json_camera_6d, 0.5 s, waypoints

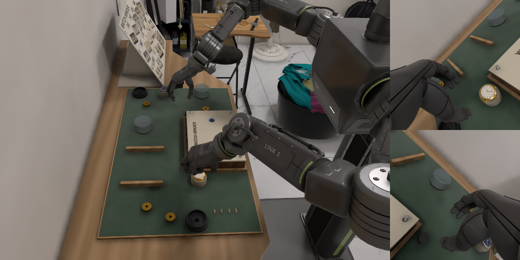R -48 -119 1089, -2 80 60, -99 8 -14, 43, tips 13 12 105, 20 69 106, 5 67 105, -8 34 55, -18 33 50. L 16 102 798, -2 68 73, 99 12 -9, 45, tips 13 -10 105, 20 -68 105, 5 -67 105, -8 -34 55, -17 -33 50. Base. Camera 1539, 3 -75 -67
{"right": {"position": [-0.048, -0.119, 1.089], "rotation": [0.161, 0.598, -0.785, -0.987, 0.082, -0.139], "gripper": 0.043, "thumb": [0.013, 0.012, 0.105], "index": [0.020, 0.069, 0.106], "middle": [0.005, 0.067, 0.105], "ring": [-0.008, 0.034, 0.055], "little": [-0.018, 0.033, 0.050]}, "left": {"position": [0.016, 0.102, 0.798], "rotation": [0.148, -0.719, 0.679, 0.989, 0.122, -0.086], "gripper": 0.045, "thumb": [0.013, -0.010, 0.105], "index": [0.020, -0.068, 0.105], "middle": [0.005, -0.067, 0.105], "ring": [-0.008, -0.034, 0.055], "little": [-0.017, -0.033, 0.050]}, "base": [0.000, 0.000, 0.000]}

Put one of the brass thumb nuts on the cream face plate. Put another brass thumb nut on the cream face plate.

{"right": {"position": [-0.166, -0.130, 1.117], "rotation": [0.351, 0.619, -0.703, -0.936, 0.210, -0.283], "gripper": 0.034, "thumb": [0.013, 0.015, 0.104], "index": [0.020, 0.063, 0.105], "middle": [0.005, 0.064, 0.105], "ring": [-0.008, 0.033, 0.055], "little": [-0.018, 0.033, 0.051]}, "left": {"position": [-0.057, 0.183, 0.762], "rotation": [0.395, -0.615, 0.682, 0.918, 0.286, -0.274], "gripper": 0.036, "thumb": [0.013, -0.016, 0.104], "index": [0.020, -0.062, 0.105], "middle": [0.005, -0.063, 0.105], "ring": [-0.008, -0.034, 0.055], "little": [-0.017, -0.033, 0.049]}, "base": [0.000, 0.000, 0.000]}
